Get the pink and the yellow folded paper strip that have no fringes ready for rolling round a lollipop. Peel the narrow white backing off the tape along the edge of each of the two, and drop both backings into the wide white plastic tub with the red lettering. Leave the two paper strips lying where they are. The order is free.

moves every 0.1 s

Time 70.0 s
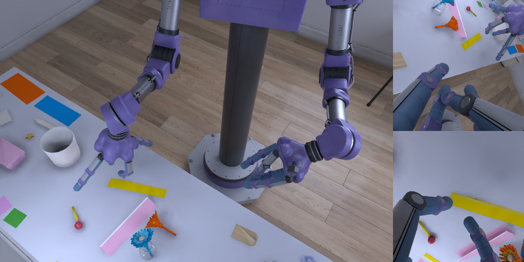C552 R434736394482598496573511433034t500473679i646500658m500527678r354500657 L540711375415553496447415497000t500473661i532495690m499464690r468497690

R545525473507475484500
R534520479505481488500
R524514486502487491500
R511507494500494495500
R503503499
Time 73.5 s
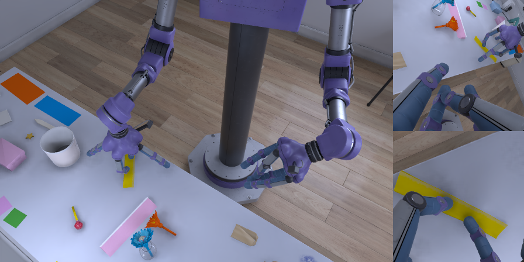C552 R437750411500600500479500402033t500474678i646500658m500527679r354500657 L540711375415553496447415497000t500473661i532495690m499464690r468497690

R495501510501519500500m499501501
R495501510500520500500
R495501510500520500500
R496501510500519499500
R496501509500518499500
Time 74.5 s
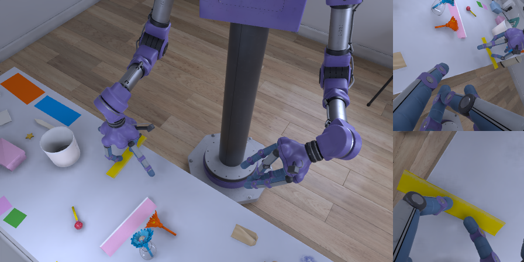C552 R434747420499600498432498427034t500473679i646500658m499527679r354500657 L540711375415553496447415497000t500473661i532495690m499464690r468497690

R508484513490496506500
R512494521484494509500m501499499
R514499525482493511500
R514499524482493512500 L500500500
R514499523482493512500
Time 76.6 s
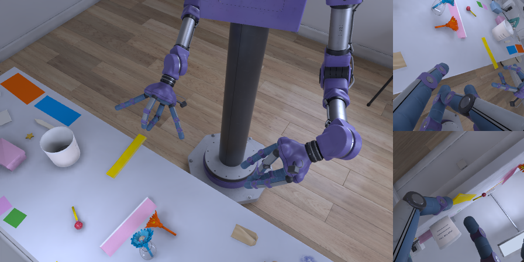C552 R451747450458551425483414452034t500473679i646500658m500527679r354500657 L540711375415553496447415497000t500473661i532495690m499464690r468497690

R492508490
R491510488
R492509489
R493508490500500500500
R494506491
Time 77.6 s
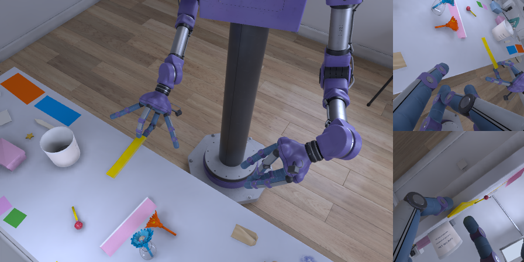C552 R446752443458550425483414452030t500476679i646500658m500525679r354500657 L540711375415553496447415497000t500473661i532495690m499464690r468497690

Rt500505500m500495500
Rt500505500m500495500
Rt500505500m500495500
Rt500505500m500495500
Rt500505500m500495500
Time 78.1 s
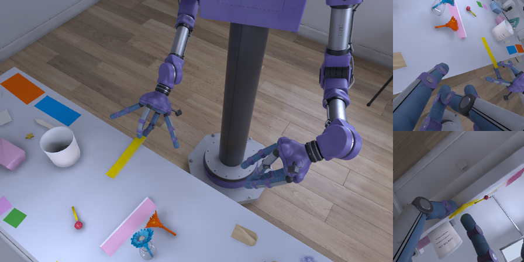C552 R446752443458550425483414452015t500483679i646500658m500518679r354500657 L540711375415553496447415497000t500473661i532495690m499464690r468497690

Rt500505500m500495500
Rt500505500m500495500
Rt500505500m500494500
Rt500505500m500494500
Rt500505500m500494500
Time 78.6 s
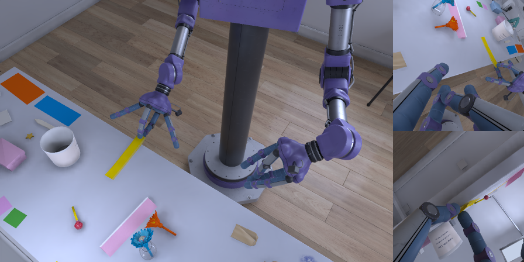C552 R446752443458550425483414452000t500491679i646500658m500511680r354500657 L540711375415553496447415497000t500473661i532495690m499464690r468497690

Rt500505500m500493501
Rt500506501m500492501
Rt500507500m500491499
Rt500508495i497500503m500487495r502500502
Rt500510494i493500506m500486494r506500505
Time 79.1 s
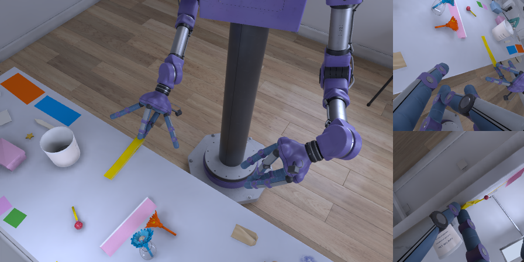C552 R446752443458550425483414452000t500490683i645500659m500508683r355500658 L540711375415553496447415497000t500473661i532495690m499464690r468497690

Rm500486494r508500507
Ri493500505r507500506
Ri493500505r506500505
Ri492500505r504500503
R500498499i492500505
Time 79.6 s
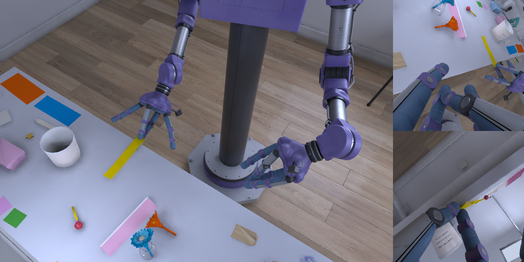C552 R446752443458551425483414452000t500490683i633500667m500507683r365500667 L540711375415553496447415497000t500473661i532495690m499464690r468497690

R500487498i492500505
R499475497r499500499
R497466496501500500500
R495462492502500499500
R493460487504500498500
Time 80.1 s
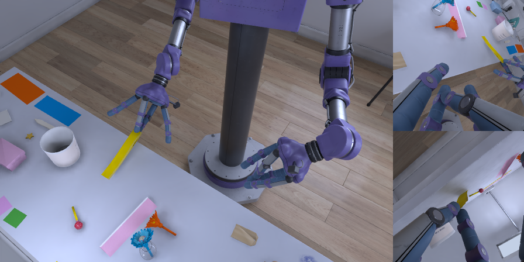C552 R445736440459553426482415450000t500490683i627500671m500507683r369500670 L540711375415553496447415497000t500473661i532495690m499464690r468497690

R492460484507499497500
R492463484509496500500
R493469486511492506500
R496482491515484518500
R498494497517476529500
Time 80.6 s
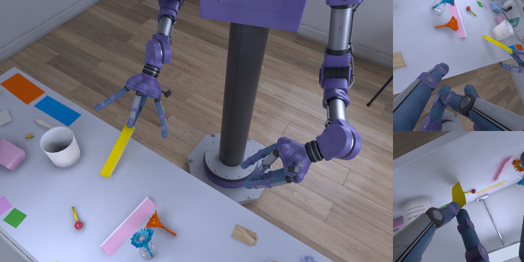C552 R442722434462562431506428431000t500490683i627500671m500508683r369500670 L540711375415553496447415497000t500473661i532495690m499464690r468497690

R499500500518471533500
R499501500518470534500
R500501500518470534500
R501500500518471534500
R500500500518471534500
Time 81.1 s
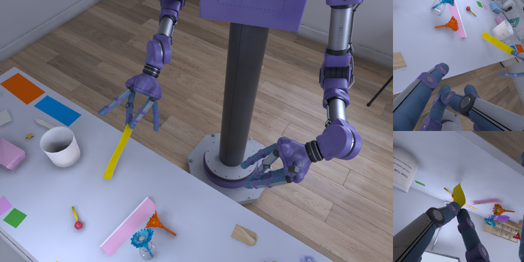C552 R441722434461562431576479438000t500490683i627500671m501507683r369500670 L540711375415553496447415497000t500473661i532495690m499464690r468497690

R500500500518470533500
R500500500518470533500
R500500500518470534500
R500500500518470534500
R500500500518470533500
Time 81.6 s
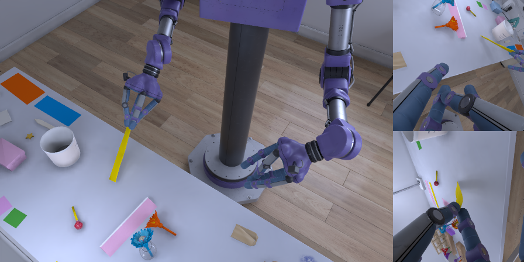C552 R441722434462562431588547493000t500490683i627500671m502507682r369500670 L540711375415553496447415497000t500473661i532495690m499464690r468497690

R500500500518471533500
R500500500517471534500
R501504502515473530500
R503514506509482522500
R506523510502490514500
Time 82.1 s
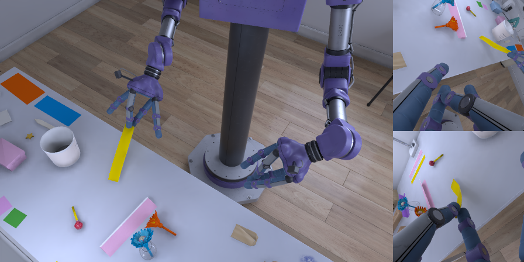C552 R442726436461559430547579540000t500490683i627500671m503507682r369500670 L540711375415553496447415497000t500473661i532495690m499464690r468497690

R508531514497496508500
R508535516495499504500
R508536515494500503500
R507534512495500503500
R504530508
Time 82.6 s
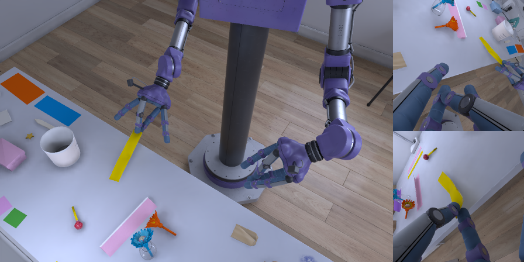C552 R446743442458550425539585535000t500490683i626500672m503507682r369500670 L540711375415553496447415497000t500473661i532495690m499464690r468497690

R502525503499499500500
R500521501
R500516500500500500500t500510495i501500500m497490495r495500496
R500508500t500501497i507500495m497499498r491500493
Rt500489497i515500490m497505496
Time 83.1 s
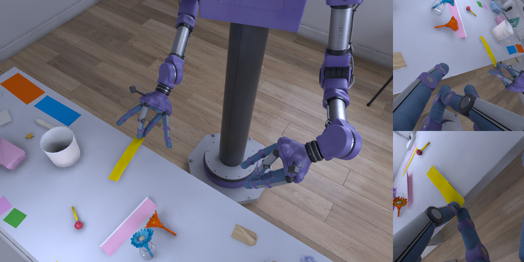C552 R446752443458550424539585535000t500488682i630500669m503506682r367500668 L540711375415553496447415497000t500473661i532495690m499464690r468497690

Rt500484497i516500489m497521498r485500487
Rt500483499i513500490m497524496
Rt500491499m499520499r491500492
Rt500498499m500509500r492500492
Rm500502501r495500496
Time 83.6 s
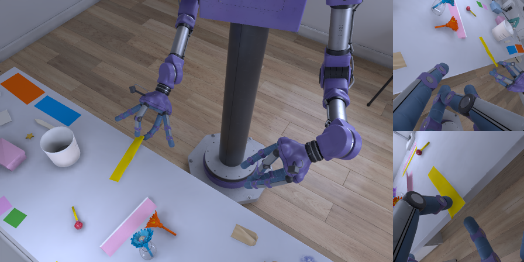C552 R446752443458550424539585535035t500473679i646500658m500527678r359500662 L540711375415553496447415497000t500473661i532495690m499464690r468497690

Rr495500496
Rr495500496
Rr498500498
hold
hold
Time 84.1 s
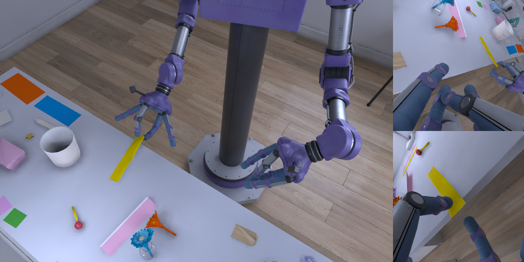C552 R446752443458550424539585535034t500473679i646500658m500527679r354500658 L540711375415553496447415497000t500473661i532495690m499464690r468497690

R504499508
R509495516
R509483516
R505473510
R500475502504499500500
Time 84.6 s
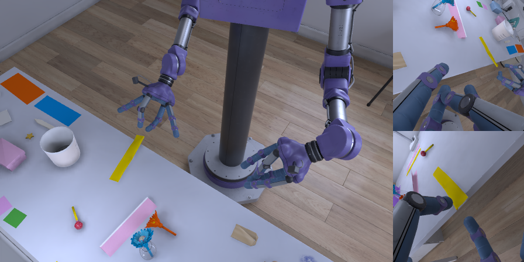C552 R449744449458551425539585535034t500473679i646500657m500527679r354500658 L540711375415553496447415497000t500473661i532495690m499464690r468497690

R497482495509498500500
R496485491511496499500
R496488490514495499500
R494492487517494498500
R493496483520493498500
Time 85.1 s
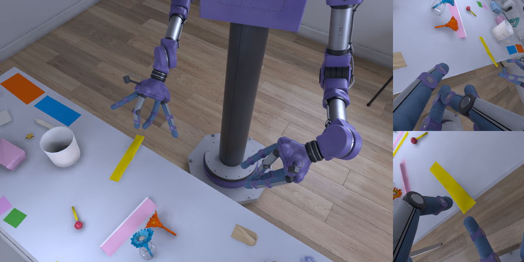C552 R447738444466569437536572559034t500473679i646500657m500527679r354500658 L540711375415553496447415497000t500473661i532495690m499464690r468497690

R492497483521492498500
R492498482521491497500
R490500481522490495500
R489502480523490495500
R489503480523489495500
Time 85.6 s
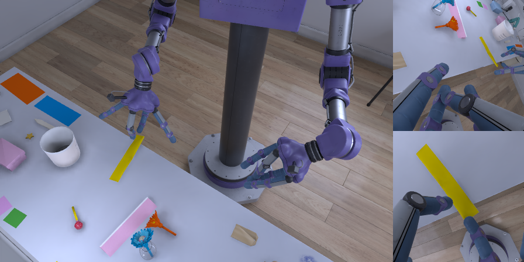C552 R443739435481591463526541587034t500473679i646500657m500527679r354500658 L540711375415553496447415497000t500473661i532495690m499464690r468497690

R490505479523488493500
R489507478523488492500
R489508479521489492500
R491509482518490493500
R494508488513493494500
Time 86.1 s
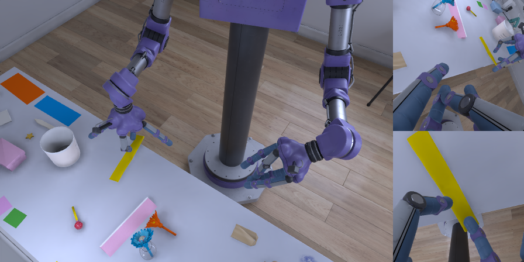C552 R438743426499600497509504600034t500473679i646500657m500527679r354500658 L540711375415553496447415497000t500473661i532495690m499464690r468497690

R498504494506497497500
hold
hold
hold
R500509500
R500518499
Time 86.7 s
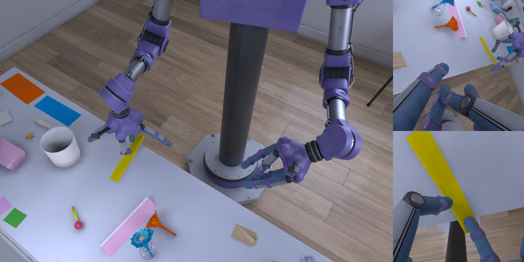C552 R438745426500600499508501600034t500473679i646500657m500527679r354500658 L540711375415553496447415497000t500473661i532495690m499464690r468497690

R500518499
R500511500
R500505500
R500502499
R499501494500502500500
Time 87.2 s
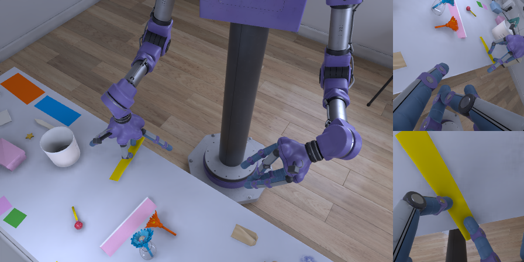C552 R438750425500600499508501600034t500473679i646500657m500527679r354500658 L540711375415553496447415497000t500473661i532495690m499464690r468497690

R497501488500503500500
R494502478500505500500
R493502471500506500500
R492502466499508500500t500504499i498500502m501492497r504500503
R491502464499509501500i494500505r507500506
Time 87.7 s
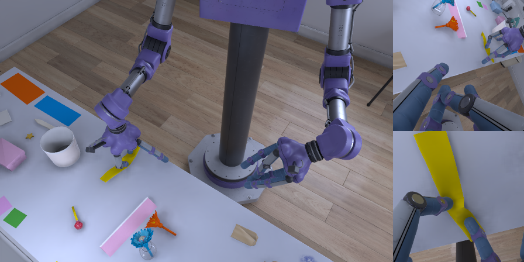C552 R435750414500600501518499598034t500475678i646500658m500528679r355500658 L540711375415553496447415497000t500473661i532495690m499464690r468497690

R490501463499509501500t500503499i492500507r508500506
R491500462499508500500i493500506r508500506
R491500465499508500500i495500504m500499500r508500506
R492500469498507501500t500498501i499500501r505500503
R494500477499505501500t500497501i502500498m500502501r501500501
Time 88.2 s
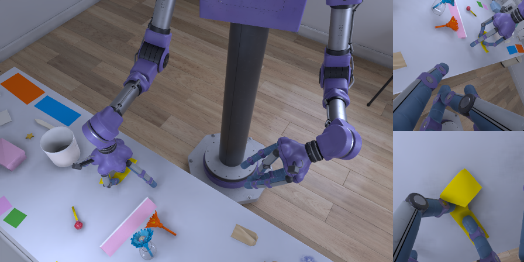C552 R430751395500600501532499595025t500479677i637500665m500523677r367500667 L540711375415553496447415497000t500473661i532495690m499464690r468497690

R496498485499503501500i504500497r497500498
R498487492499502500500t500497502i504500497r494500496
R501476496i501500499r495500496
R509474488499499500500t500497501i505500495m500502501r490500492
R520479478500497500500i505500496
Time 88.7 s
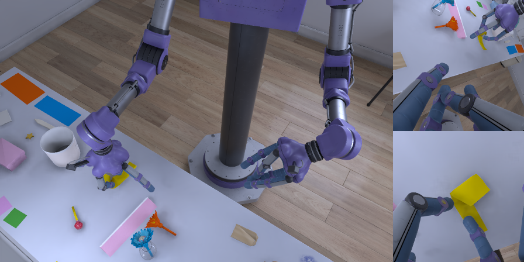C552 R430743389500600499535500594030t500475679i639500664m500525678r360500662 L540711375415553496447415497000t500473661i532495690m499464690r468497690

R529485466500496501500i505500496
R535491459500496501500i505500496
R538496456500496500500i503500497
R536500458500496500500
R528503468500496500500
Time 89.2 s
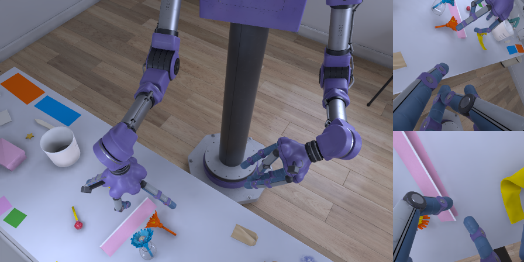C552 R448739368500600500528500596033t500473679i644500660m500527679r354500658 L540711375415553496447415497000t500473661i532495690m499464690r468497690

R520504478i503500497
R510503489499499500500
hold
Ri504500496
hold
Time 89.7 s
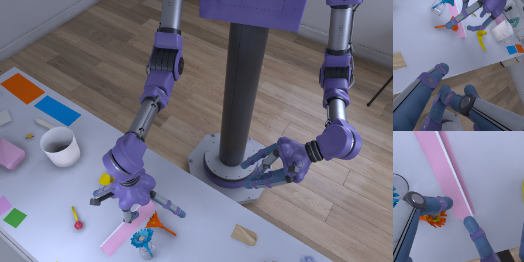C552 R453740362500600500526500597033t500473679i643500660m500527679r354500658 L540711375415553496447415497000t500473661i532495690m499464690r468497690

hold
hold
R494498510t500502499i502500498m500498499
R488497521500501500500t500503499i499500500m500495498r505500504
R482497532500502500500t500504500i503500497m500496500r500500499
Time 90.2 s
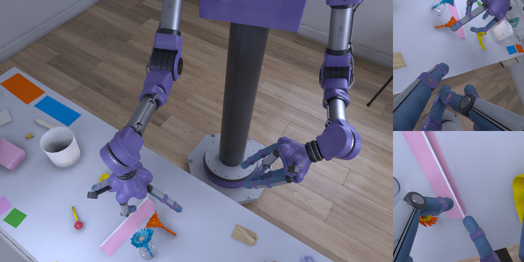C552 R450739368500600499527500596029t500476678i640500662m500524678r357500660 L540711375415553496447415497000t500473661i532495690m499464690r468497690

R479499538500502500500t500503501m500497501r499500499
R476502542500502500500t500503501m500498501
R476504543501503500500t500504500m500496500
R477507542501503500500t500505500m500495500
R478509539t500505500m500495500
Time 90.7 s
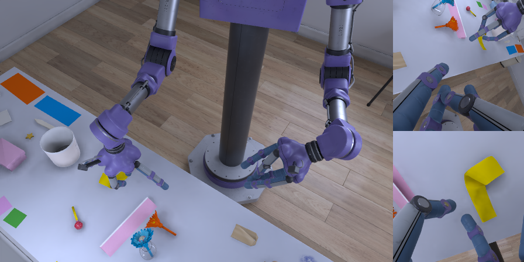C552 R438740390499600499531501595018t500482679i642500661m500519679r354500657 L540711375415553496447415497000t500473661i532495690m499464690r468497690

R483508531501501499500t500501499m500498499
R488506521501501499500t500504498i501500499m500494497r504500504
R494504510501501500500t500502499i504500497m500498499r500500501
Rt500504499i501500499m500495498r505500504
Ri498500501r505500504
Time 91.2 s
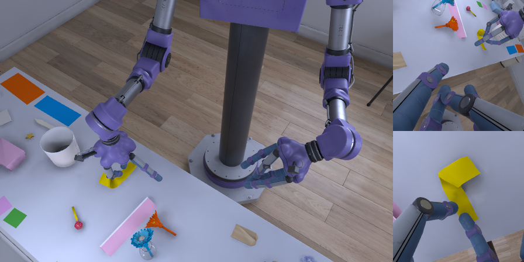C552 R434743398500600500532501595008t500486677i643500660m500514677r359500662 L540711375415553496447415497000t500473661i532495690m499464690r468497690

R500500500i494500505r506500505
R500501500i492500506r502500502
R500508500i492500506
R501516500t500498501i507500494m500503502r490500491
R501517500t500501500i505500496m500499500r493500494
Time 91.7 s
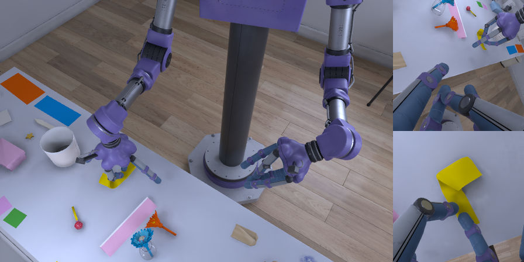C552 R434747398500600500532500595007t500486677i638500664m500513677r360500663 L540711375415553496447415497000t500473661i532495690m499464690r468497690

R500515500i499500500r499500499
R500510500t500498501i506500495m500503502r496500496
R501507500
Rt500496502
R500502501
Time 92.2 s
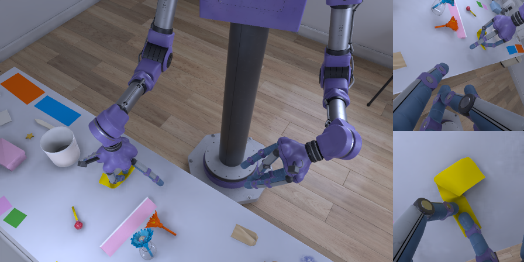C552 R434751398500600500532500595007t500487677i646500658m500513677r355500658 L540711375415553496447415497000t500473661i532495690m499464690r468497690

R501502505500499500500t500496502m499504502
R503501511500498500500t500495503
R504502518500496500500
R505503524501495500500t500499501m500503502
R505503526501494499500
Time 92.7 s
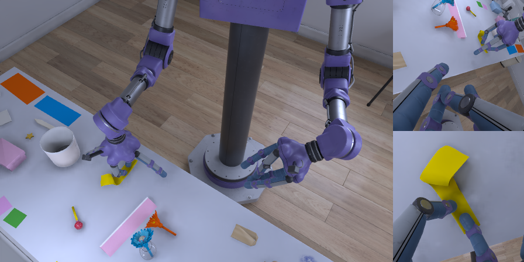C552 R436750406499600499526501597013t500483680i646500658m500516679r354500657 L540711375415553496447415497000t500473661i532495690m499464690r468497690

R506504527501494499500
R506504528501494500500t500499500
R506504528501494500500t500500501
R506503527501494499500t500501500
R505503527502495499500
